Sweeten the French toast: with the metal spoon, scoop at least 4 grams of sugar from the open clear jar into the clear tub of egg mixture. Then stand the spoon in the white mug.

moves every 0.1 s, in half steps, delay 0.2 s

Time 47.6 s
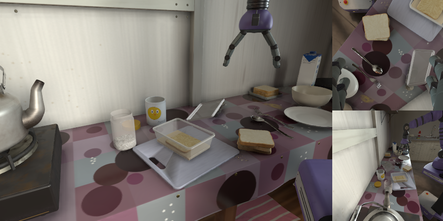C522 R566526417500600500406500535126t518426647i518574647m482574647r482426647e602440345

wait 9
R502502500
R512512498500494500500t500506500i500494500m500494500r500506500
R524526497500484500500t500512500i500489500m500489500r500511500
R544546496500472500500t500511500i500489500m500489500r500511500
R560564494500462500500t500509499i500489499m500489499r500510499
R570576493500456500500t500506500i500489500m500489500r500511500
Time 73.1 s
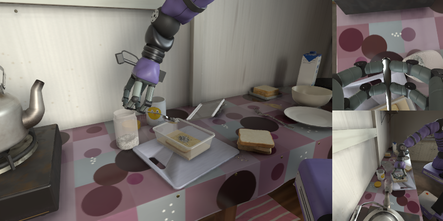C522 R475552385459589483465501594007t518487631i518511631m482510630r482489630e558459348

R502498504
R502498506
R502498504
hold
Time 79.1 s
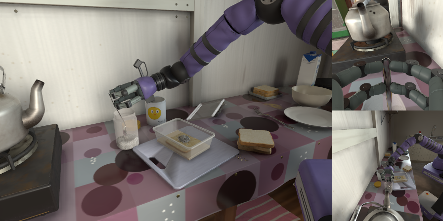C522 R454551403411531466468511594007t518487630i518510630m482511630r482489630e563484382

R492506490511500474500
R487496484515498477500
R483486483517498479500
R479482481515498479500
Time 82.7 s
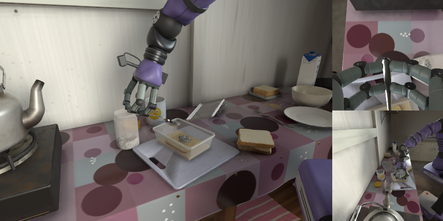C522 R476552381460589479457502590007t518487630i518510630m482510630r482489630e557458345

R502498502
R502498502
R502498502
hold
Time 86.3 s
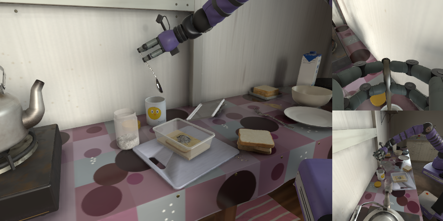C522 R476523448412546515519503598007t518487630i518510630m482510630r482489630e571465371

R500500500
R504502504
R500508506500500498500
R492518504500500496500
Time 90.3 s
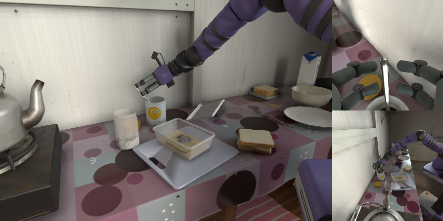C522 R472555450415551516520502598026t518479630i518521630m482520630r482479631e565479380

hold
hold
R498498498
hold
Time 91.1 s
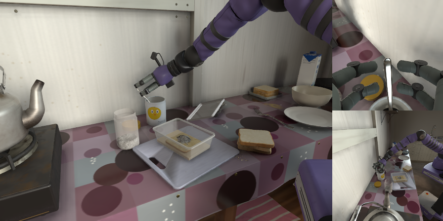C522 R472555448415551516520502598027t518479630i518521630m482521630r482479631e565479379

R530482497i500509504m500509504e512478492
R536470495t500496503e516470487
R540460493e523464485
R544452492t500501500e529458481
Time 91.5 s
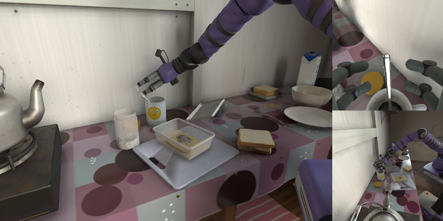C522 R478550448415551516520502598054t518465634i518535634m482534634r482465634e568474378

R545444484t500501499e529454477
R550442490t500499500e531456475
R552444496t500499500e531462475
R542454496e525470481
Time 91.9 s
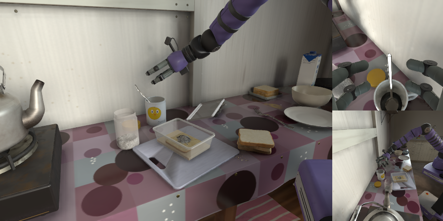C522 R486540445415551516520502598053t518466634i518535635m482535635r482465635e573466373

R528466497
R516482499
R506494498
hold
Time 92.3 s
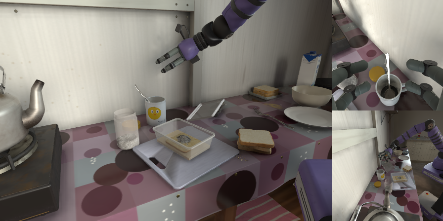C522 R495531445415551516520502598054t518465635i518535635m482535635r482465635e579459369

hold
hold
R496498496
R496498498
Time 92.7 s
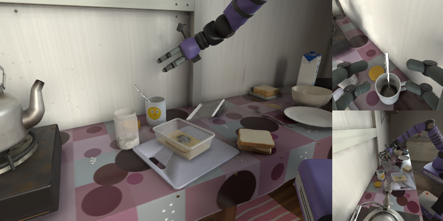C522 R496531445416551516520502598054t518465635i518535635m482535635r482465635e579458368

R494498498
hold
hold
R500500500
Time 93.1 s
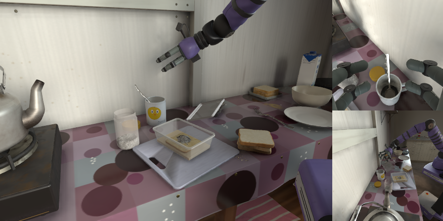C522 R495530444415551516520502598054t518465635i518535635m482535635r482465635e579458368

hold
hold
hold
hold
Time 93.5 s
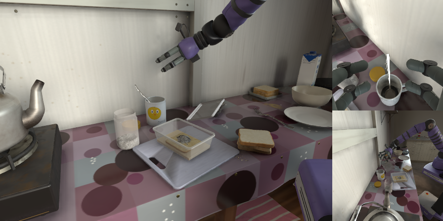C522 R495531444415551516520502598054t518465635i518535635m482535635r482465635e579458368

hold
hold
hold
hold
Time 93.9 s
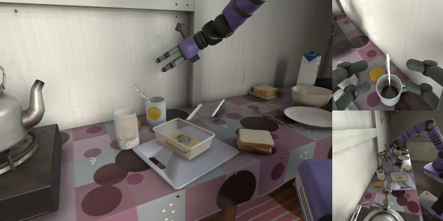C522 R495531445415551516520502598054t518465635i518535635m482535635r482465635e579458369

R500498496
R502500502
R504500506
R504498504
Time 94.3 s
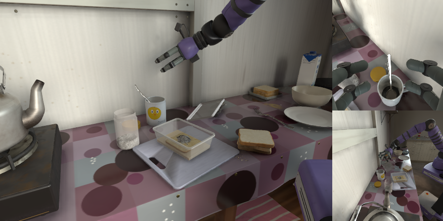C522 R494531443415551516520502598054t518465635i518535635m482535635r482465635e579458368

hold
hold
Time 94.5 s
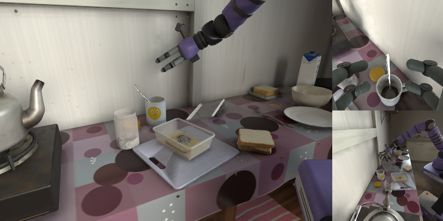C522 R495531444415551516520502598054t518465635i518535635m482535635r482465635e579459368

hold
R498500498
R498500496
R496500496
hold
R498498498
hold
hold
R500500500
done
